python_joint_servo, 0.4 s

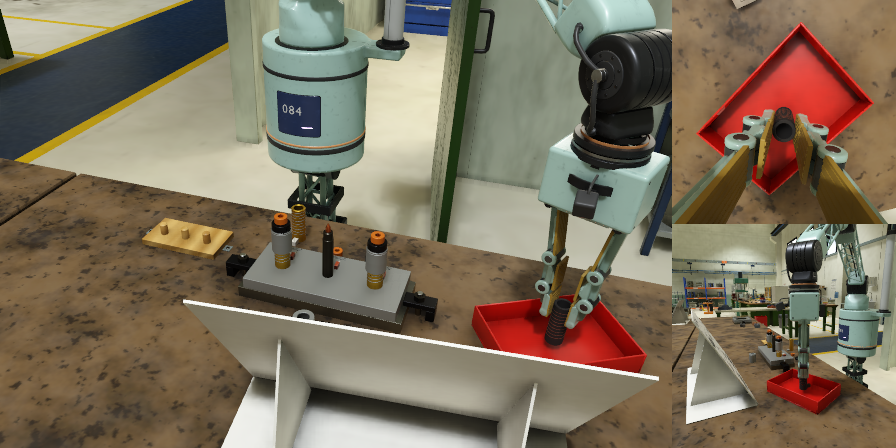R joints -41 62 62 0 57 -115, 790 666 88, 0 0 -100, -41 -91 0, 25. Torso joints 222. Camera 1493 550 624, -80 -26 -54, -32 95 1
arm.servo_j([-0.719, 1.080, 1.074, 0.003, 0.992, -2.003])
arm.gripper.move(0.025)
torso.move(0.222)

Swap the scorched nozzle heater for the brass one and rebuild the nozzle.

arm.servo_j([-0.719, 1.092, 1.076, 0.002, 0.976, -2.003])
arm.gripper.move(0.046)
